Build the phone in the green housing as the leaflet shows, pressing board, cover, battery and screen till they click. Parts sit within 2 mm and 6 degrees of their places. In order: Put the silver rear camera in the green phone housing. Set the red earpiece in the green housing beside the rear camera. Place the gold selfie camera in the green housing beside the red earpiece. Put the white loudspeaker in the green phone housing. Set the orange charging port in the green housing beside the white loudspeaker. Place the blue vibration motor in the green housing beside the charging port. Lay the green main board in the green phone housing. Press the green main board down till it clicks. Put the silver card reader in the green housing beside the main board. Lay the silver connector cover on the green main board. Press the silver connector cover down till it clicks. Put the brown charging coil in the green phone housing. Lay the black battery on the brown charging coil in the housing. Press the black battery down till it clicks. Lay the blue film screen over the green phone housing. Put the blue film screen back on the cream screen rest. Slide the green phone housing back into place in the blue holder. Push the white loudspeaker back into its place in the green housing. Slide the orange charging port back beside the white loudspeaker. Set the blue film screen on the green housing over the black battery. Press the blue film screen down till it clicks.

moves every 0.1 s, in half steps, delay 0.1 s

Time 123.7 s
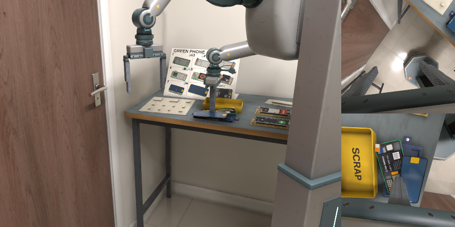C520 R556626613500600500465500406000e638537610 L482581546500600500591500542128e536452567

R500512498
R500518496
R502526496
R502530496
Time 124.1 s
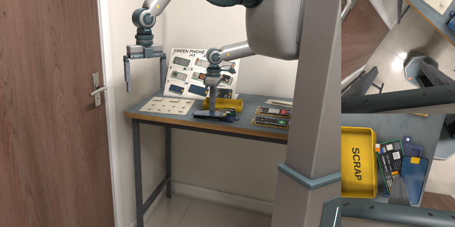C520 R556626613500600500465500406000e638537610 L482581546500600500591500542128e536452567

R502532496
hold
hold
hold
R502530496
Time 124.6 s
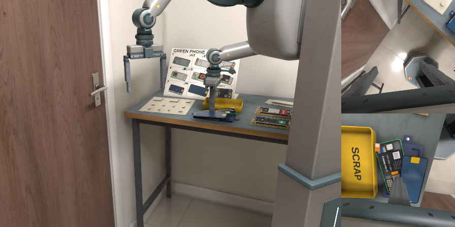C520 R556627613500600500465499406000e638537609 L482581546500600500591500542128e536452567

R502532496
R502534496
R504536496
R504538496
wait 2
R504518496
R504502496
R504494496
